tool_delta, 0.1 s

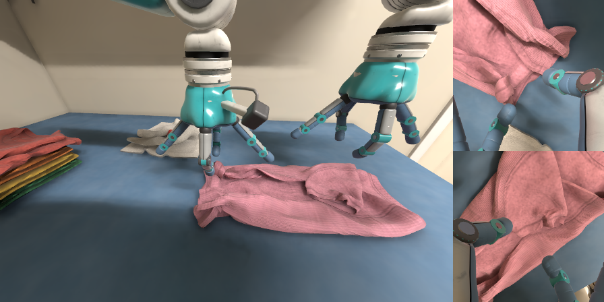R 221 130 239, 0 100 0, -11 0 -99, 44, tips 0 -29 123, 96 0 109, 0 29 123, -96 0 109. L -24 154 222, 0 100 3, -12 3 -99, 39, tips 0 27 123, 97 0 108, 0 -26 122, -96 0 109. Base. Head 3 32. Camera 252, 0 52 85, 100 0 0

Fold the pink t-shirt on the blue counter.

R474479500500500500501t500500500i500500500m500500500r499500499 L496524503502501500502t500501501i501500500m500499501r500500500 B500500500 E499500
